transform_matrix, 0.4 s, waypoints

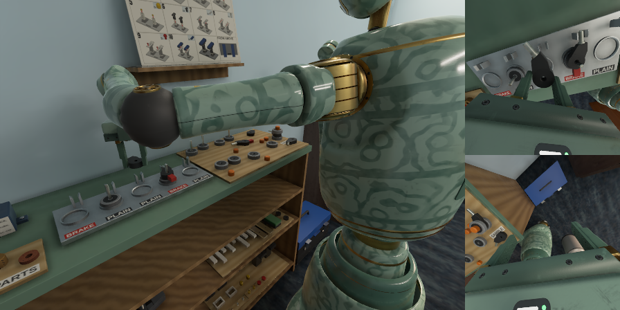R 410 -377 177, 0 0 -100, -38 -93 0, 110. L 506 489 108, -2 0 -100, -49 -87 0, 40. Base. Camera -105 662 371, 69 -61 -40, -67 -74 -2
right matrix: 0.927 -0.376 -0.004 0.410 -0.376 -0.927 0.002 -0.377 -0.005 -0.001 -1.000 0.177; gripper: 0.110
left matrix: 0.873 -0.487 -0.016 0.506 -0.487 -0.873 0.005 0.489 -0.017 0.004 -1.000 0.108; gripper: 0.040
base: 0.000 0.000 0.000

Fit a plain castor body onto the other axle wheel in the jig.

right matrix: 0.927 -0.376 -0.004 0.410 -0.376 -0.927 0.002 -0.377 -0.005 0.000 -1.000 0.177
left matrix: 0.623 -0.782 -0.014 0.493 -0.782 -0.623 0.009 0.572 -0.016 0.006 -1.000 0.100; gripper: 0.030
